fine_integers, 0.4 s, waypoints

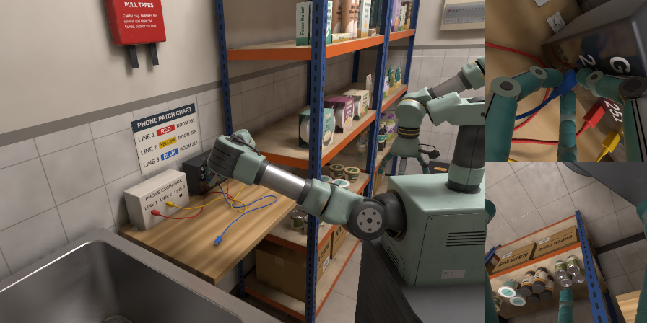R 313 -9 115, 0 0 -100, 0 100 0, 142, tips 0 -82 147, 71 41 147, -71 41 147. L 487 647 62, 35 56 -75, 45 61 66, 16, tips 0 21 147, 15 -5 144, -12 -4 143. Base. Camera -623 483 600, 92 3 -39, 1 -100 -6
31313,-865,11473,-6,-31414,30,14210,0,-8181,14668,7069,4080,14675,-7069,4080,14674,48725,64679,6208,8461,26607,10128,1644,0,2071,14665,1455,-492,14436,-1177,-448,14323,0,0,0

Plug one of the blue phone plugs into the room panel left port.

31333,-854,11468,-8,-31422,16,14210,0,-8180,14669,7068,4079,14675,-7068,4079,14675,48346,64312,6117,8356,26253,10278,2152,0,2320,14664,1605,-593,14437,-1333,-550,14326,1,1,0
